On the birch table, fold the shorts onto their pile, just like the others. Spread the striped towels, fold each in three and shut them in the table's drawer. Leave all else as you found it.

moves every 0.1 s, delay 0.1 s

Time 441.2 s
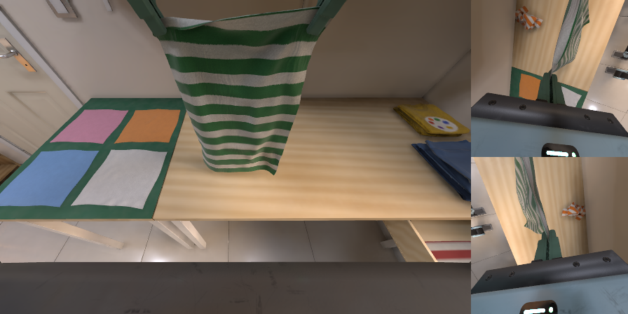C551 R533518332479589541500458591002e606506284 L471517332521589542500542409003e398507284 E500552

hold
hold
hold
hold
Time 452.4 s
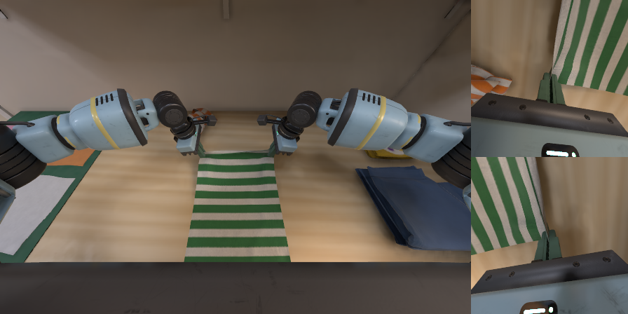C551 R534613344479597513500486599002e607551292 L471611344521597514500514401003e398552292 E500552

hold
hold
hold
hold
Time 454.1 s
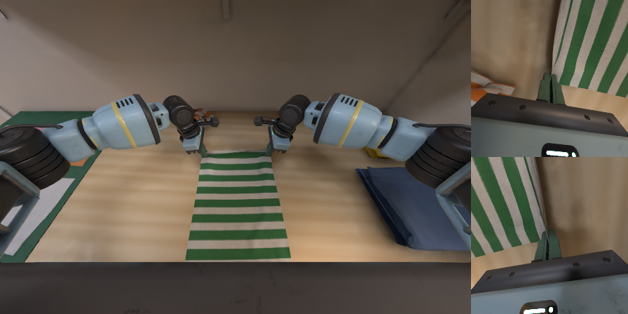C551 R534622352482598509500491600002e600555295 L470621352518598509500510400003e405556295 E500552

R500511505 L500512505499500501500
R499509504499500500500 L499510504499500501500
R500508503 L500507502
L500504501
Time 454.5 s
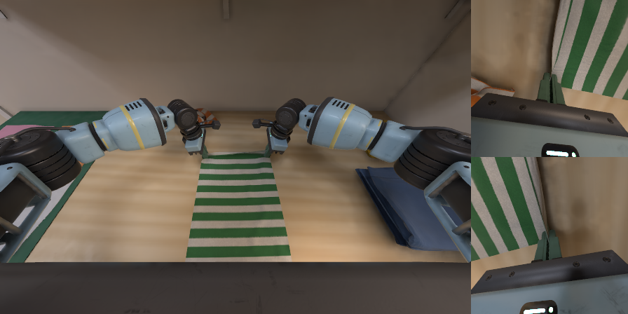C551 R534627354482598507500493600002e596558296 L470625354517598507500508400003e408559295 E500552

hold
hold
hold
R500500501499500500510 L500501501499500500510
R500500502499500500517 L500501503499500500517
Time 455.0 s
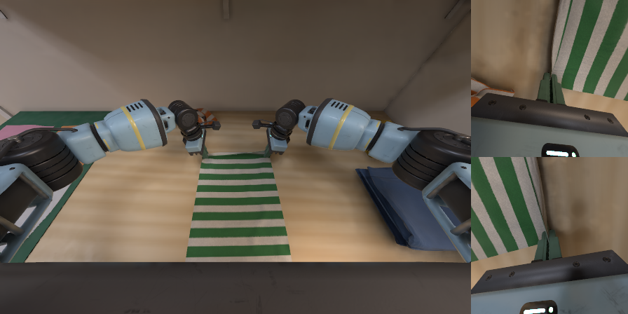C551 R534627355482598507500493600002e596558296 L470626355517598507500508400003e409559296 E500552

R500501504 L500500504
R500501506500500500512 L501500505500500500512
R500500506 L501500506
R500500507501500500512 L501500507500500500511
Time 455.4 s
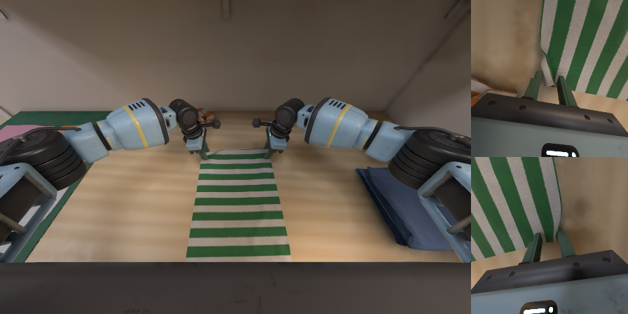C551 R534628357482598506500494600031e594559297 L471626357517598507500507400032e411560296 E500552

R500500507 L500500507
R500500508 L501500507500500500503
R500500509500500500503 L501500509
R500500510 L501500510
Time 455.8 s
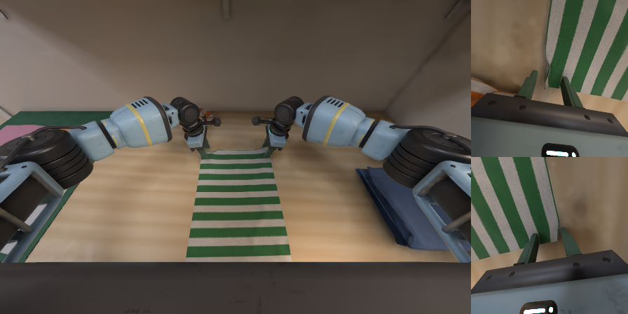C551 R534628360482598507500493600047e592559298 L471626360517598506500507400046e413560297 E500552

R500500511 L501500511
R499500511 L502500512
R500500509 L501500510
R500498506 L501498506
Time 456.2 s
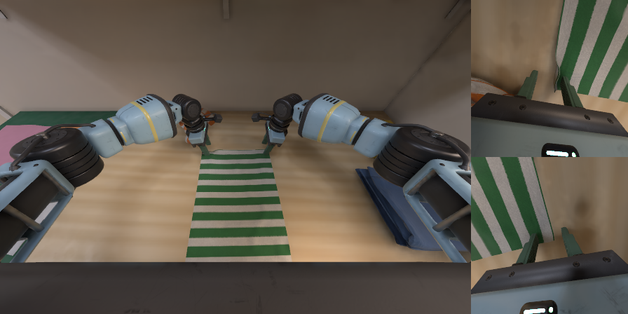C551 R534628364482598507500493600047e588559299 L471626365517598506500507400046e418560298 E500552

R500491503e498492502 L500491503e499492502
R500482501 L500483501
R500475500 L499475500
R501472500500500500504 L499472499501500500504
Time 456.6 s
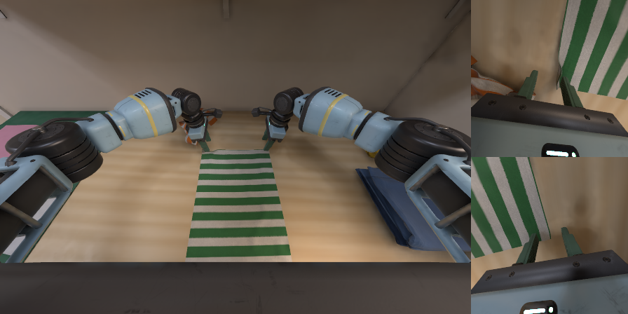C551 R534622366482598507500493600047e587556300 L471621366517598507500507400046e419557299 E500552

R500473498504500501500 L500473499505500499500
R500476496509500502507 L500477497509501497507
R501479489512499503500 L499478490512501496500
R502479482514499504505e537491485 L499479482513501496506
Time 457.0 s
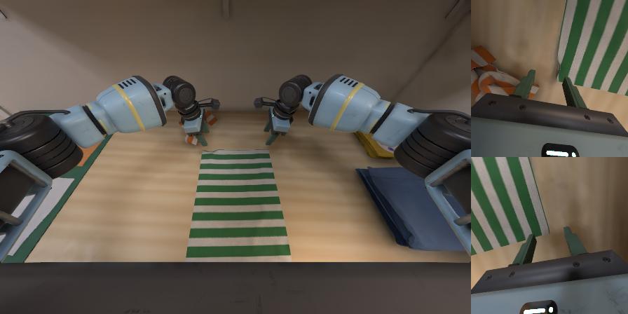C551 R534611364480597516500483599056e593551298 L471609364520597516500517401055e412552298 E500552

R502481474514499504500e539491481 L499480474514501496500
R502482469513499504503e537493479 L499482469514501496503
R501485470511499504500 L499486471512501496500
R500489477508499503500 L499489477508501497500
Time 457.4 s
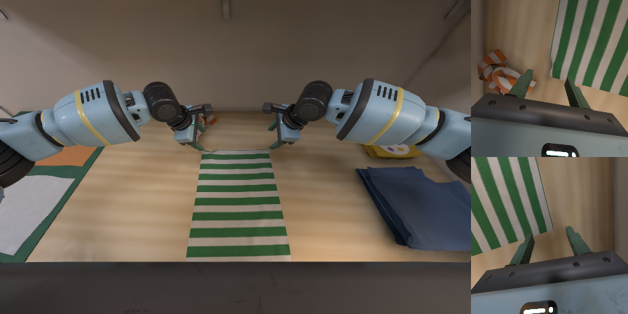C551 R535602353474590536500463593064e610548291 L471601353526590536500537407064e395550291 E500552

R500496487504499501500 L500495487504501499500e489496493
hold
hold
hold
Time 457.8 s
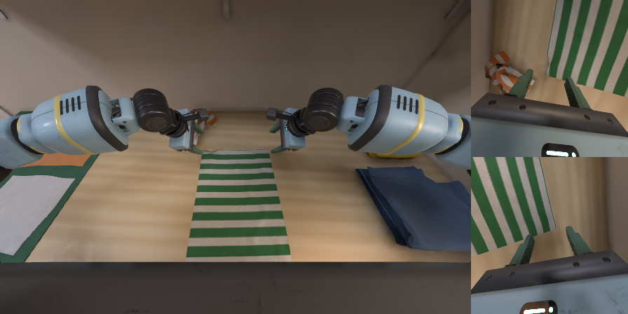C551 R535600348472587541500458591064e616548286 L471599348527587541500543410064e389549287 E500552

B499500500
B494500500
B485500500
B473500500
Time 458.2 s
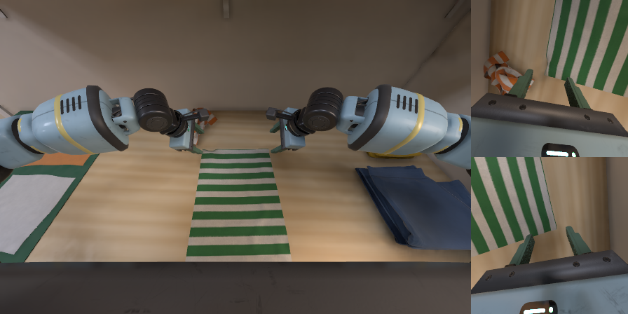C552 R535601348472587540500458591064e616548286 L471599348527587541500542409064e390549287 E500552

B463500500
B454500500
B446500500
B441500500
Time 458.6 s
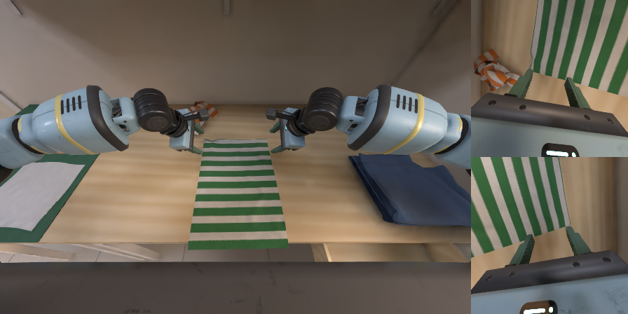C552 R535600348472587540500458591064e616548289 L471599348527587541500542409064e390549289 E500552

B437500500
B435500500
B435500500
B437500500
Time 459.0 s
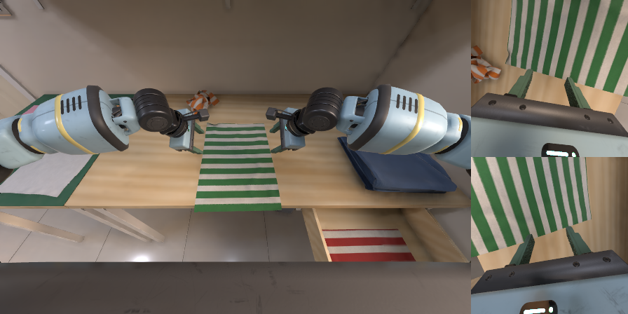C551 R535600348472587540500458591064e616548290 L471599348527587541500543410064e390549291 E500552

B440499500
B446499500
B453500500
B462500500
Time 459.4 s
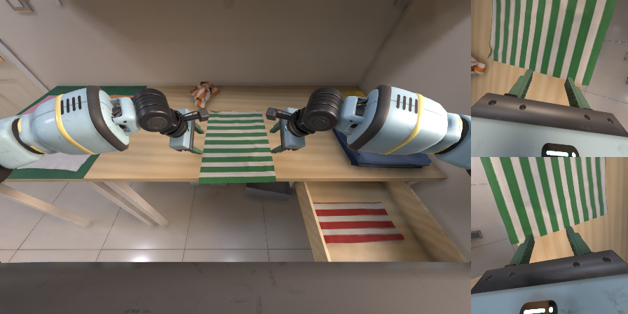C551 R535600348472587541500458591064e616548287 L470599348527587541500543410064e389549287 E500551

R499501502500500500500 B471500500
B482500500
L500501502 B492500500
hold
